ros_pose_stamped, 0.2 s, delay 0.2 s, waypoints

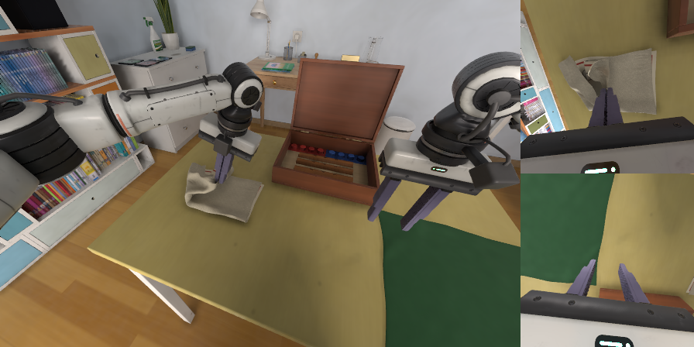R 390 -263 97, 1 1 -100, 34 94 1, 52. L 545 108 67, 9 29 -95, -32 -90 -31, 2. Base. Head 0 42. Camera 154 0 431, 74 0 -67, 0 -100 0
right_pose: {position: {x: 0.3896, y: -0.2628, z: 0.0972}, orientation: {x: 0.175, y: 0.985, z: 0.005, w: 0.004}}
right_gripper: {position: 0.0516}
left_pose: {position: {x: 0.5455, y: 0.1075, z: 0.0669}, orientation: {x: -0.974, y: 0.168, z: -0.022, w: 0.153}}
left_gripper: {position: 0.0024}
base: {forward: 0.0000, left: 0.0000, turn_left: 0.000}
head: {pan: -0.001, tilt: 0.731}

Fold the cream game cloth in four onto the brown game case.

right_pose: {position: {x: 0.3898, y: -0.2626, z: 0.0972}, orientation: {x: 0.181, y: 0.983, z: 0.001, w: 0.003}}
left_pose: {position: {x: 0.5368, y: 0.0846, z: 0.0442}, orientation: {x: -0.971, y: 0.168, z: -0.026, w: 0.167}}
left_gripper: {position: 0.0000}
base: {forward: 0.0000, left: -0.0001, turn_left: 0.000}
head: {pan: 0.000, tilt: 0.724}
